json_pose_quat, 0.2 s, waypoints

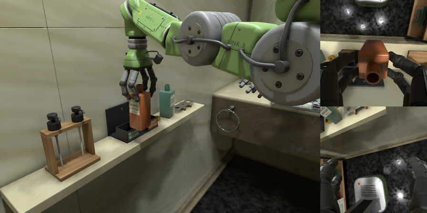R 301 -417 128, 50 25 -83, -12 -93 -35, 126, tips 18 -74 147, 18 74 147, -18 74 147, -18 -74 147. L 536 43 180, 0 1 -100, -2 100 1, 47, tips 18 31 146, 18 -32 146, -18 -32 146, -18 31 146. Base. Camera 67 532 386, 58 -74 -35, -79 -61 -1
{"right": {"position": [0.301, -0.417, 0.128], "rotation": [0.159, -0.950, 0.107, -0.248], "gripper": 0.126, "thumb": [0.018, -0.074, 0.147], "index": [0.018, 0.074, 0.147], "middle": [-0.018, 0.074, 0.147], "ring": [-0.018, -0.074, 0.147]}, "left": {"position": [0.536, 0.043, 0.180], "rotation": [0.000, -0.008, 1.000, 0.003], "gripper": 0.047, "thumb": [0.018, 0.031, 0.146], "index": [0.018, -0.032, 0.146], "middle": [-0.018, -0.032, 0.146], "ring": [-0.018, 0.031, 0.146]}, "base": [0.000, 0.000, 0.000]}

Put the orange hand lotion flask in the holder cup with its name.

{"right": {"position": [0.300, -0.417, 0.128]}, "left": {"position": [0.536, 0.009, 0.185], "rotation": [-0.001, -0.217, 0.976, 0.000], "gripper": 0.033, "thumb": [0.018, 0.002, 0.136], "index": [0.018, 0.010, 0.129], "middle": [-0.018, 0.010, 0.129], "ring": [-0.018, -0.010, 0.129]}}
